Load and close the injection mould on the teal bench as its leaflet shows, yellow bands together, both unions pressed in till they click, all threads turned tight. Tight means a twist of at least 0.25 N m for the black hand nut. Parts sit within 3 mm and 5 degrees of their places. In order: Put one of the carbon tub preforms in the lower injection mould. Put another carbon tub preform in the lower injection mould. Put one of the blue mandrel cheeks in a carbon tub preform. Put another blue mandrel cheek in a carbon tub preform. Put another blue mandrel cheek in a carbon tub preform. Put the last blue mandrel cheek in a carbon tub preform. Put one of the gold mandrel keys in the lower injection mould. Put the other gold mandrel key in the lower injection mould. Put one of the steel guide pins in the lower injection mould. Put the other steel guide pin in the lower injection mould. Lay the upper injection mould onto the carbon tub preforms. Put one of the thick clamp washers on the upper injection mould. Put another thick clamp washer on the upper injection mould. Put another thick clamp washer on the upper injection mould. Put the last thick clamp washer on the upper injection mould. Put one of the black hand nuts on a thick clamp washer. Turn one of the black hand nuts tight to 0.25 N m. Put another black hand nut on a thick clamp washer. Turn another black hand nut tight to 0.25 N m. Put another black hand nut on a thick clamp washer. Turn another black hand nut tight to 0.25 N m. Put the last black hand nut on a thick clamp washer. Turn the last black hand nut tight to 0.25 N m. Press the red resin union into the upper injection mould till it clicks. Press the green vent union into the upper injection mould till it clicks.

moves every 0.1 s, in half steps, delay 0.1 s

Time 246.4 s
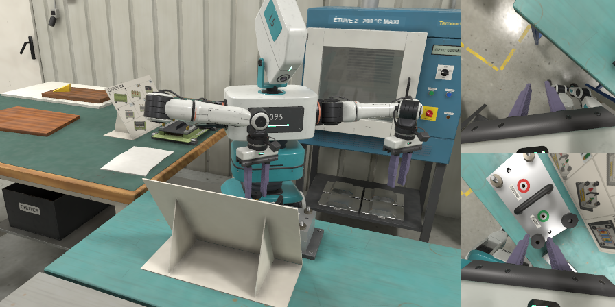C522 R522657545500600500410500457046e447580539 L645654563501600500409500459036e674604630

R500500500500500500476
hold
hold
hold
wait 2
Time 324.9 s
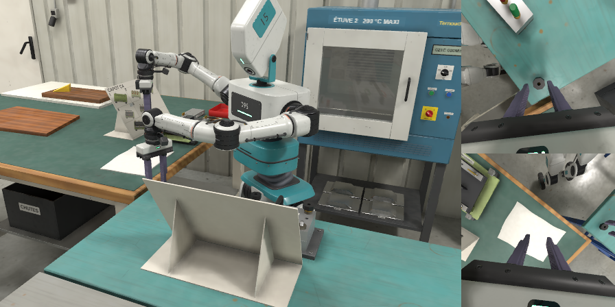C522 R411630676500600500511500401045e447579740 L431673593501600500428500431050e497608558

hold
hold
hold
hold
hold
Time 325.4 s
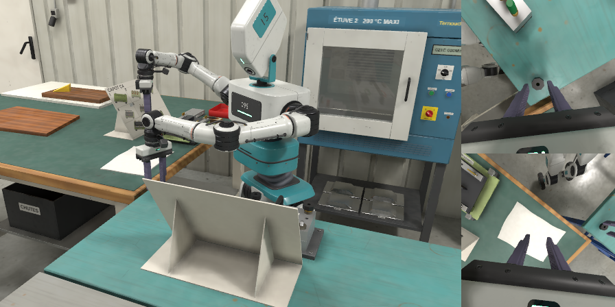C522 R411630676500600500511500401045e447579740 L431674593500600500428500431050e497609558

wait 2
L502520498
L502536498
L500536500
L498526500
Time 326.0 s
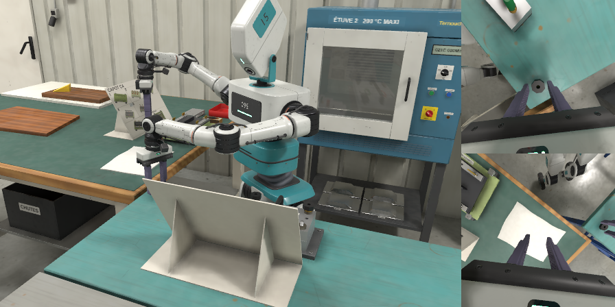C522 R411630676500600500511500401045e447579740 L431679593500600500428500431050e497611557

L500516500
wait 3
L500498500500500500473
hold
hold
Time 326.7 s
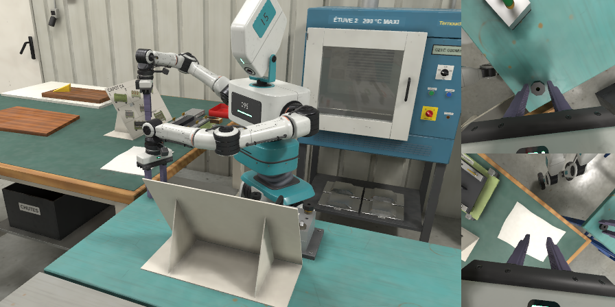C522 R411630676500600500511500401045e447579740 L431681593500600500428500431050e497613558

hold
hold
hold
L500492500500498500500
L500478500500494500500
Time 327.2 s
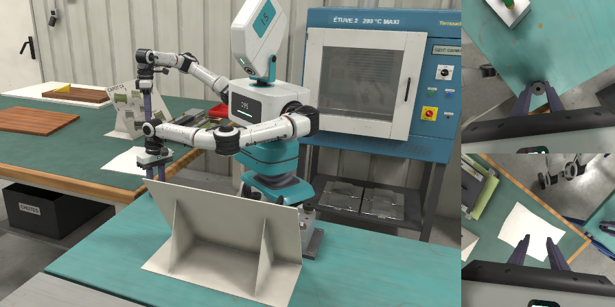C522 R411630676500600500511500401045e447579740 L431681593500600500428500431034e497613558

L506458496500486500500
L516442491500478498500
L533434478500466498500
L552434463500454500500
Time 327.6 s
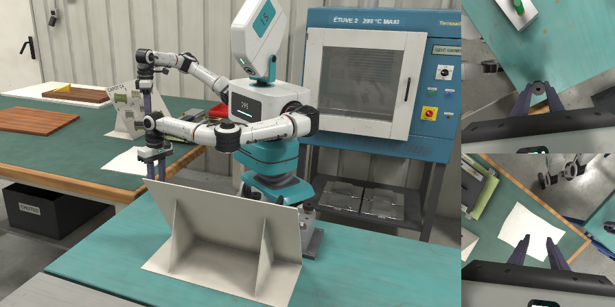C522 R411630676500600500511500401045e447579740 L432673592500600500435500424034e498609555

L571444449500446500500
L581458444502440498500
L585470440502434496500
L589478440500430496500
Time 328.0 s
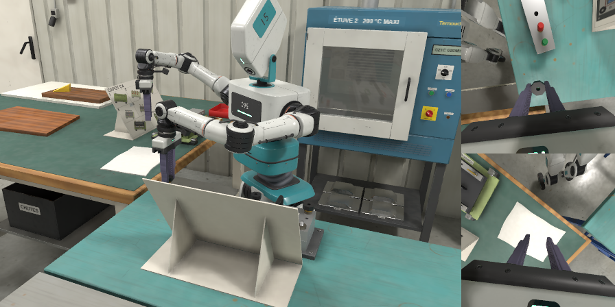C522 R411630676500600500511500401045e447579740 L446661582498600500469500405034e509604540

L589484440500426496500
L587484440500424498500
L583484442500424498500
L581486444500424496500
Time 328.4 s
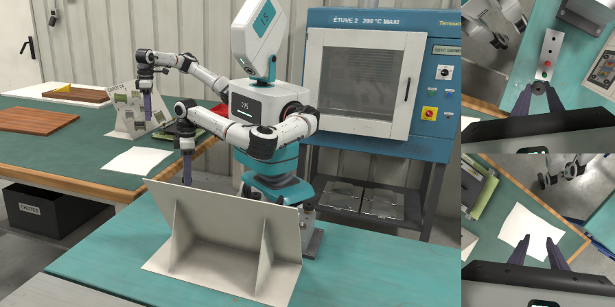C522 R411630676500600500511500401045e447579740 L465656569499600500523500403034e525603525

L579486446502424496500
L577486446500424498500
L577486446500424498500
L577484448500424498500
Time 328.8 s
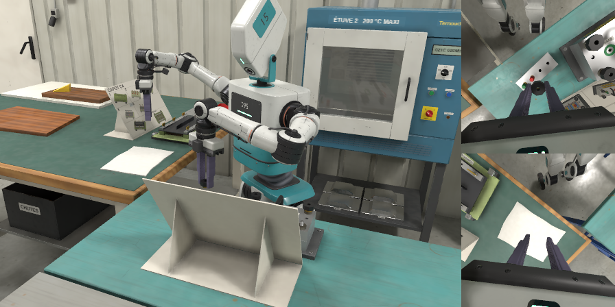C522 R411630676500600500511500401045e447579740 L482653557499600500573501431034e544602517

L577484448500426498500
L575486448500426498500
L577486448500424498500
L577484446500424498500
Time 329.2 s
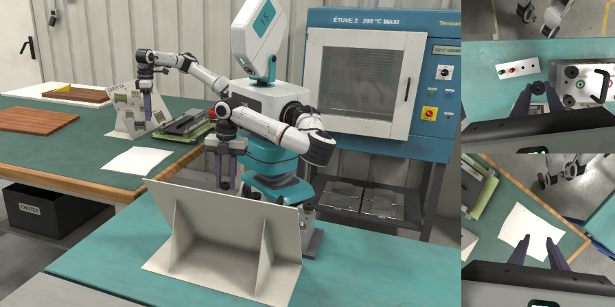C522 R411630676500600500511500401045e447579740 L499650545499600500598501481034e564602513

L579484446500426498500
L579484444500426498500
L581484442500426498500
L585484442500426498500
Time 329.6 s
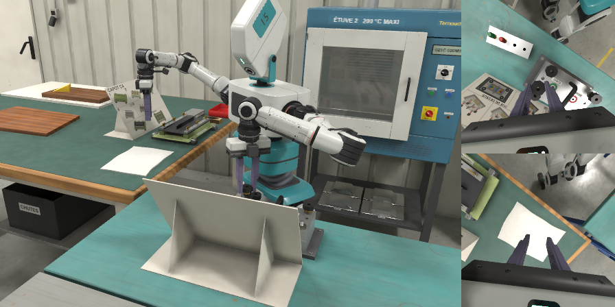C522 R411630676500600500511500401045e447579740 L516646533499600500593500538034e585602515

L587484440500428498500
L587484438500430498500
L587490438500434498500
L587500440498440498500
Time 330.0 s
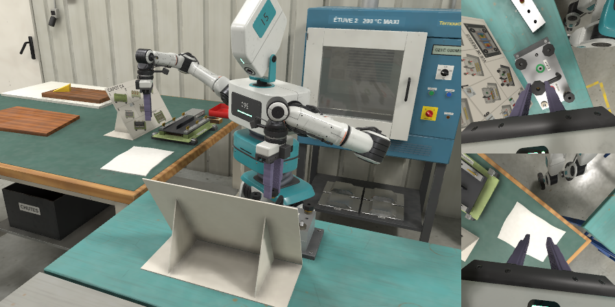C522 R411630676500600500511500401045e447579740 L535643520500600501559500581034e605603523

L579520446498448498500
Re500498500 L562544457498456500500e550510541
L540554470500468500500
L519548487500480500500
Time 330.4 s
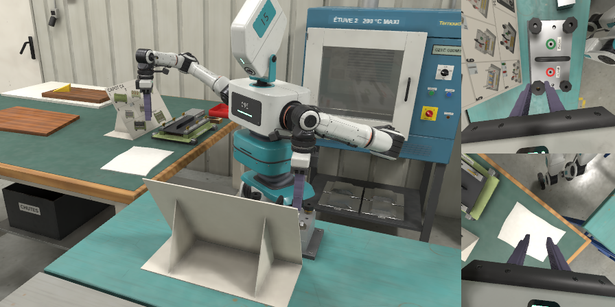C522 R411630676500600500511500401045e447579740 L551647509500600501522499598034e618605532

L506532496498490498500
hold
L498502500
hold
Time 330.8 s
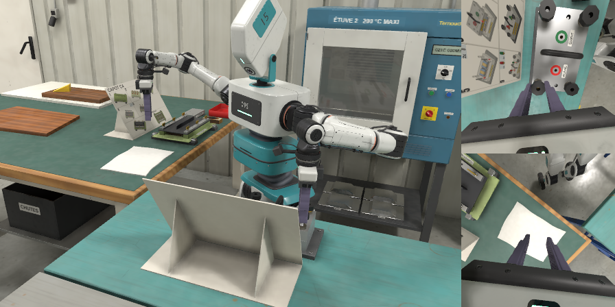C522 R411630676500600500511500401045e447579740 L554654507501600500512500599034e621605535

hold
L500500500
L498504500
L498512500
L500518500
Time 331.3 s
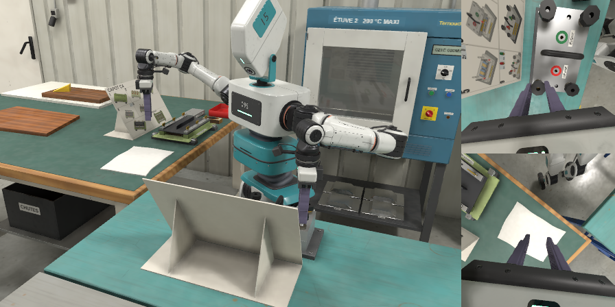C522 R411630676500600500511500401045e447579740 L553655507500600500512500599034e621605535

L500514500500500502500
hold
hold
L498502500500546502500
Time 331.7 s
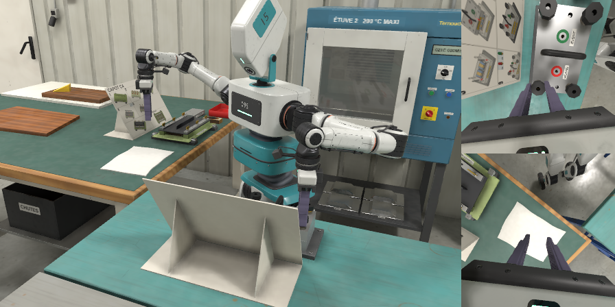C522 R411630676500600500511500401045e447579740 L554657507500600500512500599034e621605535

L500502500500594500500
L500502502500612500500e500502498
L500502502502612500500
L500502502502614500500
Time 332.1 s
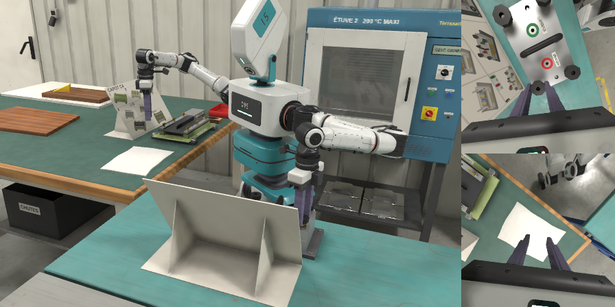C522 R411630676500600500511500401045e447579740 L554657507501600500570500571034e621605535

L500502500500614500500e502504500
L500502500500612500500
L502502500502612500500
L502502500500612500500
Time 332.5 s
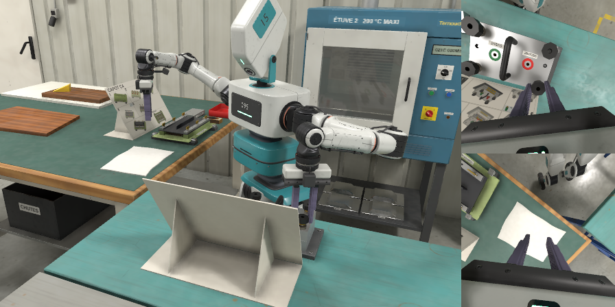C522 R411630676500600500511500401045e447579740 L554657507500600500600500494034e622605535

Re498500500 L502502500500612500500e500506500
L500502500500612500500
L500502500500612500500
L500502498500612498500
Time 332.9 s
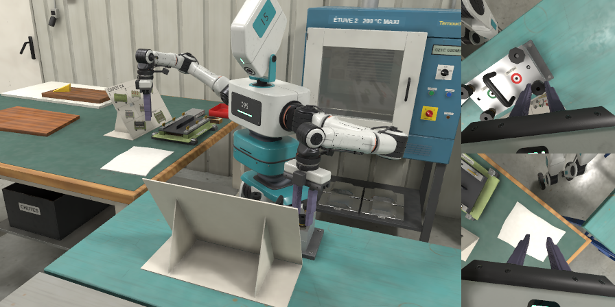C522 R411630676500600500511500401045e447579740 L554657507500600500562500421034e622605536

L500502498500612500500e500502500
L500502498500612500500
L500502498500612500500
Re498500500 L500502498500612500500e500504500
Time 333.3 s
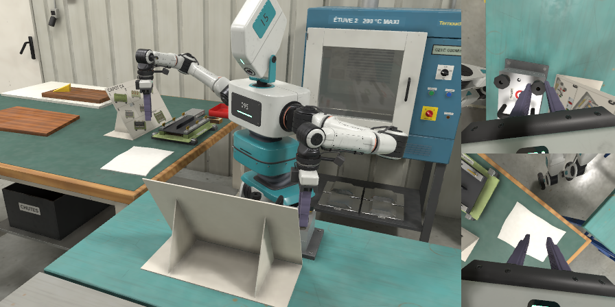C522 R411630676500600500511500401045e447580740 L554657507500600500482500402034e622605535

L500502498500612500500
L500502500500614500500
L500502500498612500500
L500502500500612500500e498504500
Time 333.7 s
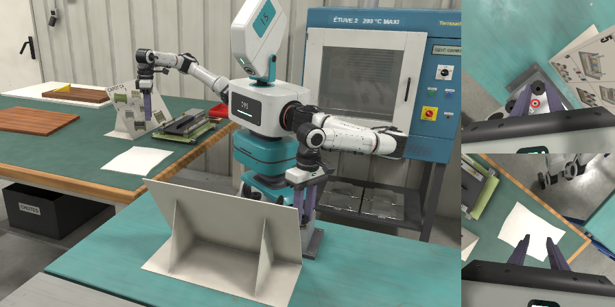C522 R410630676500600500511500401045e446580740 L554657507500600500414500448034e622606535

Re502494500 L500502500500612500500
L500502500500612500500e500504502
L500502500500612500500
L500502500500612500500
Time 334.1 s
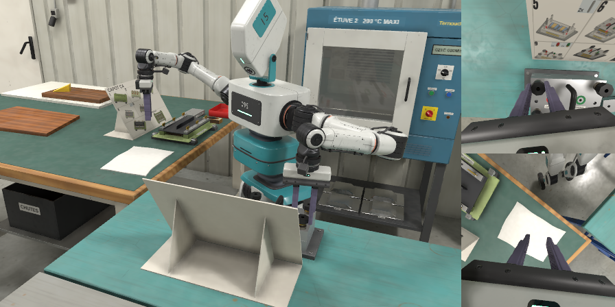C522 R411630676500600500511500401045e447579740 L554657507500600500404500530034e621606535

L500502500500604500500
L500502500500566500500e500506502
L500500500500524500500
hold
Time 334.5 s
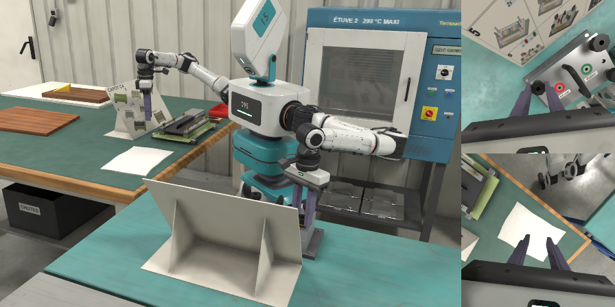C522 R411630676500600500511500401045e447579740 L554657507500600500439500579034e621606535

hold
L500502500500500500512
hold
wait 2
L500500500500492500500
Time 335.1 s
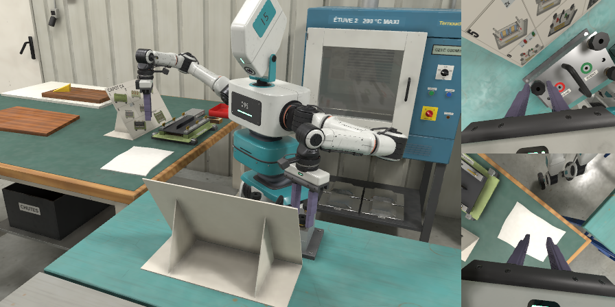C522 R411630676500600500511500401045e447579740 L554658507500600500439500579046e621606535

L500498500500452500500
L500498500500410500500
L500500498500392500500
L502502500500388500500e502502504
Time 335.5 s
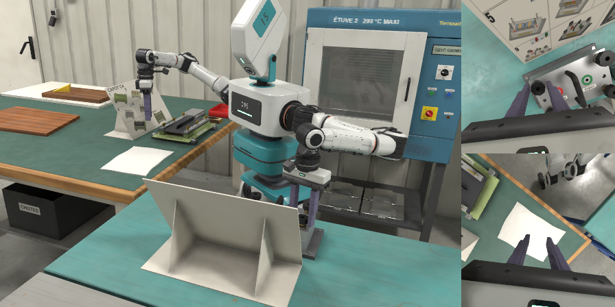C522 R411630676500600500511500401045e447579740 L554657507500600500416500554046e621606535

L502500500498388500500
L500500500500388500500
L500500500500388500500e500504502
L500500500500388500500
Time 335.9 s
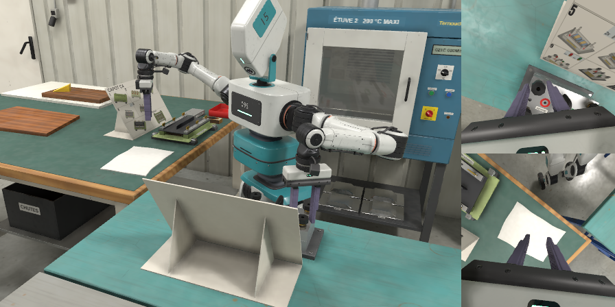C522 R411630676500600500511500401045e447579740 L554658507500600500404500472046e622605535

L500500500500388500500
L500500500500388500500
L498500500500388502500
L498500500500388502500e500502502
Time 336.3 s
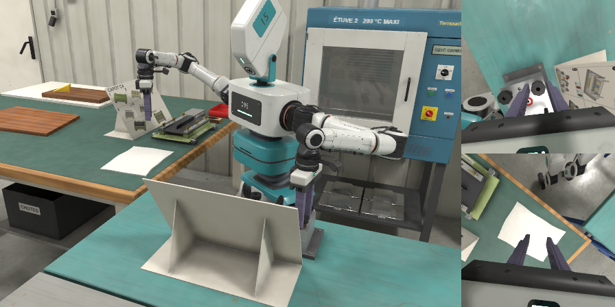C522 R411630676500600500511500401045e447579740 L554658507501600500457500410046e621605535

L500500502500388500500
L500500502500388500500
Re498500500 L500500500500388500500e500502500
L500500500500388500500
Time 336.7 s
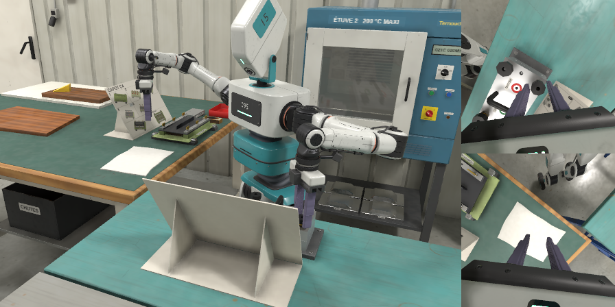C522 R411630676500600500511500401045e447579740 L554658507500600500539500408046e622605535

L498500500500388500500
L500500500500388500500
L500500500500388500500e502500500
L500500500500388500500
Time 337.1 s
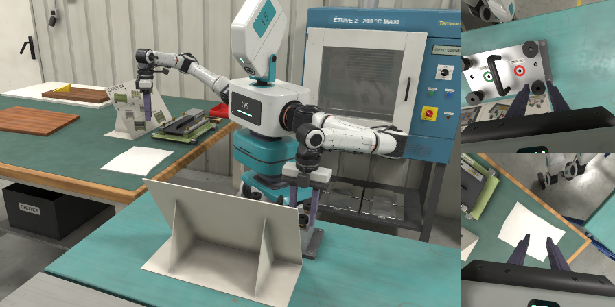C522 R410630676500600500511500401045e446579740 L554658507500600500595500469046e622605535

L500500500500390500500
L500500500500390500500e500502498
Re502494500 L500500500500388500500
L500500500500388500500e498500498
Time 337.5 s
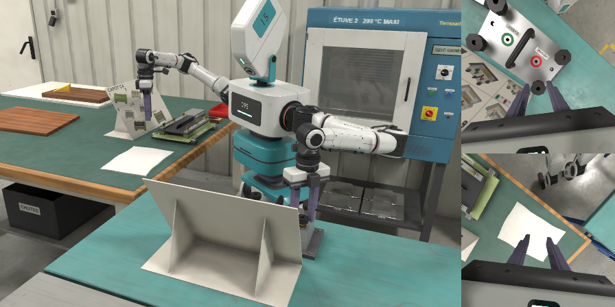C522 R411630676500600500511500401045e446580740 L554658507500600500587500550046e622605535

L502500500500388500500
L502500500500396500500
L500500500500434500500
hold
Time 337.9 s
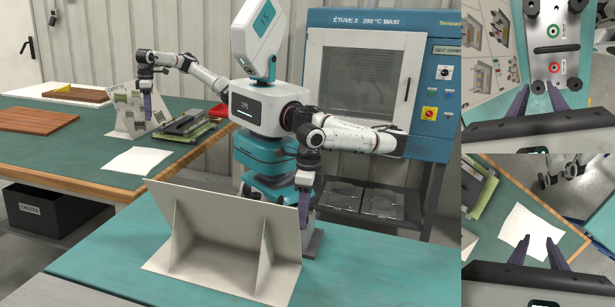C522 R411630676500600500511500401045e447579740 L554658507500600500522500597046e622604536

hold
hold
L500500500500500500476
hold
hold
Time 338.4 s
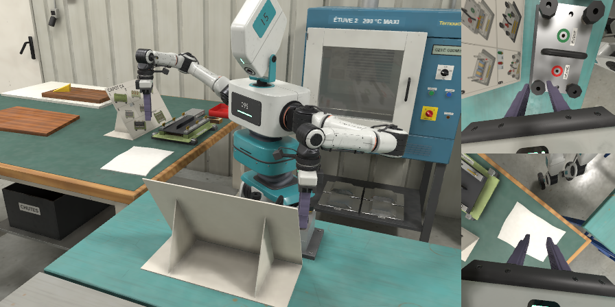C522 R411630676500600500511500401045e447579740 L554658507500600500512500599046e622604536

hold
hold
hold
L500500500500526500500e498506496
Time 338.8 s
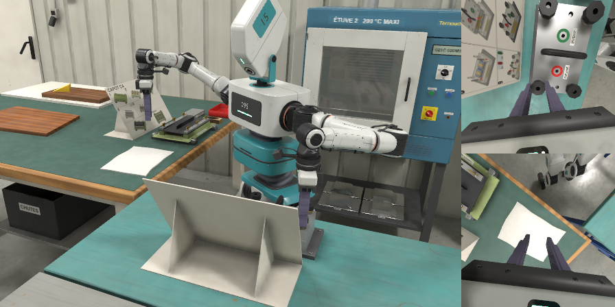C522 R411630676500600500511500401045e447579740 L554658507500600500512500599034e622604536

L500500500500570500500
L500500500500602500500
L500500500500610500500
L500500500500612500500e498504496
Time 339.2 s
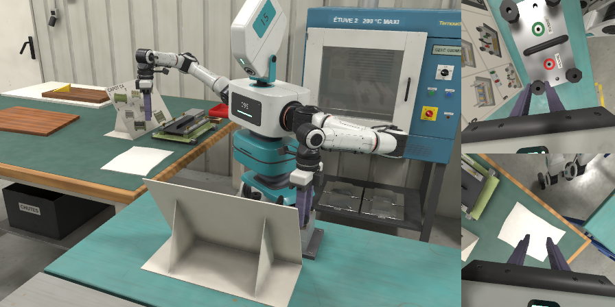C522 R411630676500600500511500401045e447579740 L554658507500600500563500578034e622605536

L500500500500612500500
L500500500500612500500
L500500500500612500500
Re498500500 L500500500500612500500e498506498
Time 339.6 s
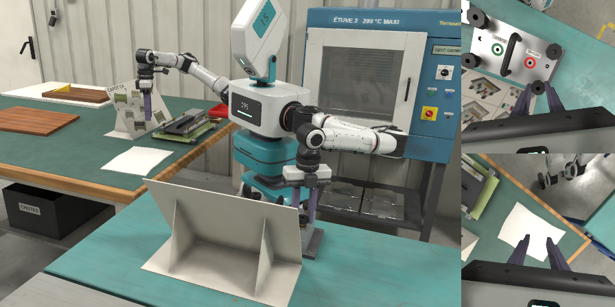C522 R411630676500600500511500401045e447579740 L554658507500600500600500505034e622605536

L500500500500612500500
L500500500500612500500
L500500500500612500500
L500500500500612500500e498502500
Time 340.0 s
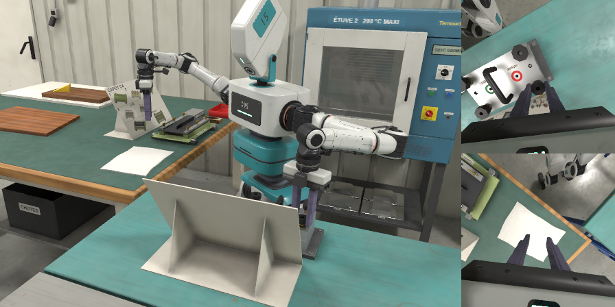C522 R411630676500600500511500401045e447579740 L554658507500600500570500429034e622605535

L500500500498612500500
L500500500498612500500
Re498500500 L500500500500612500500e500504500
L500500500500612500500
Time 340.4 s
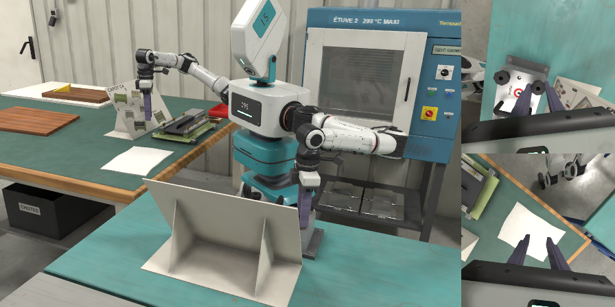C522 R411630676500600500511500401045e447580740 L554658507500600500493500400034e622605535

L500500500498612500500
L500500500500612500500
L500500500500612500500e498506502
Re502494500 L500500500500612500500
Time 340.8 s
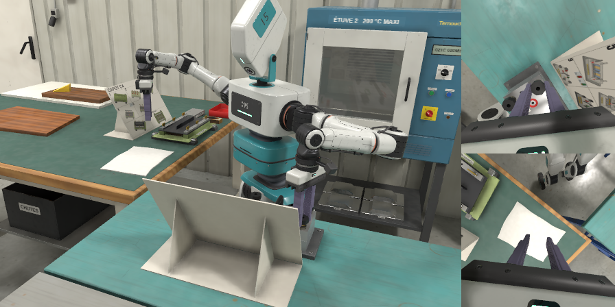C522 R411630676500600500511500401045e446580740 L554658507500600500421500439034e622605535

L500500500500614500500
L500500500500612500500e502502502
L500500500500612500500
L500500500500612500500
